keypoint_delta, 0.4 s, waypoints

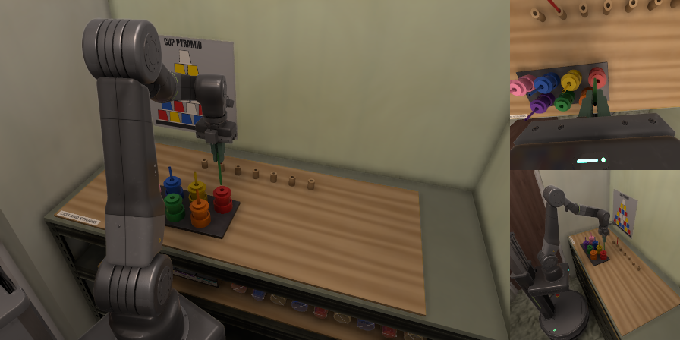R -116 611 882, 0 100 0, 95 0 -32, 7. Base. Camera 826, 0 60 80, 100 1 0

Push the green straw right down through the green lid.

R350502451498499499498499499
